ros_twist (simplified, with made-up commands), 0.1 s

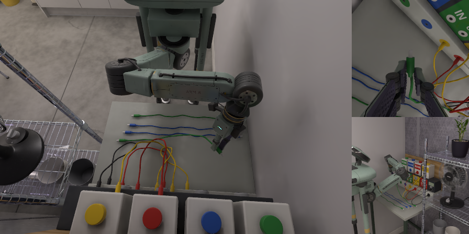R 657 172 186, 28 -15 -95, 59 -75 29, 12. Base. Camera 865 54 802, -45 -4 -89, -6 100 -2

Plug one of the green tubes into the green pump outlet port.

twist: {linear: {x: 0.098, y: -0.072, z: 0.042}, angular: {x: -0.20, y: -0.12, z: -0.72}}
gripper: {position: 0.000}
cmd_vel: {linear: {x: 0.000, y: 0.000}, angular: {z: 0.00}}
